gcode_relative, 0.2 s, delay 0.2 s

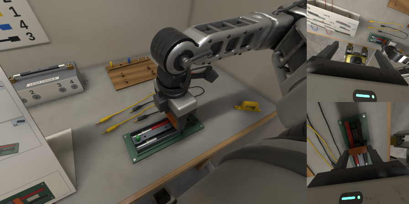R 273 -204 63, -1 -14 -99, -100 6 0, 58. L 335 70 394, 0 0 -100, 0 -100 0, 110. Base. Head -30 47. Camera 109 -40 373, 59 -34 -73, -50 -86 0

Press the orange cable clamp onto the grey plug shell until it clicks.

T1 G91 G1 X0.1 Y-0.1 Z-4.4 A0.0 B0.0 C0.0 S47.9
